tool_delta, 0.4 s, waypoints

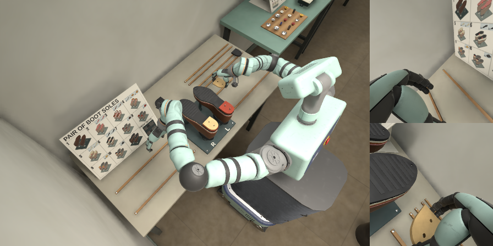R 181 981 768, -1 100 0, -82 -1 57, 59, tips 13 4 105, 18 75 105, 3 76 105. L -132 944 412, -2 100 2, 67 -1 74, 67, tips 13 0 105, 17 -79 105, 4 -79 106. Base. Camera 1158, 0 88 47, 100 1 0

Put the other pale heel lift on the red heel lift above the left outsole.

R563442453501500507485t500511500i500494500m500495500 L500500500500500500499t501500500i500500500m500500500 B500500500
